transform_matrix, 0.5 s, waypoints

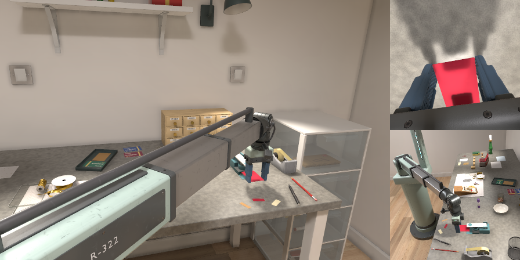R 750 620 32, 0 0 -100, -100 0 0, 56. Camera 259 -220 510, 27 92 -30, 96 -27 3
matrix: 0.004 -1.000 0.000 0.750 -1.000 -0.004 0.004 0.620 -0.004 0.000 -1.000 0.032; gripper: 0.056

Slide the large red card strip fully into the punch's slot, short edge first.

matrix: -0.004 -1.000 0.000 0.750 -1.000 0.004 0.004 0.632 -0.004 0.000 -1.000 0.030; gripper: 0.054
